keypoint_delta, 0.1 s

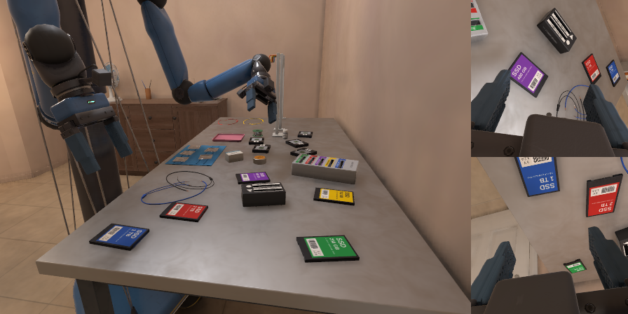R -254 169 514, 36 93 -10, 27 0 96, 86. L 82 154 889, -4 65 -76, -74 -53 -42, 86. Base. Camera 349, -1 32 95, 100 3 0

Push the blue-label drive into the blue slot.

R501518501 L501519501499501500499501500 B500500500
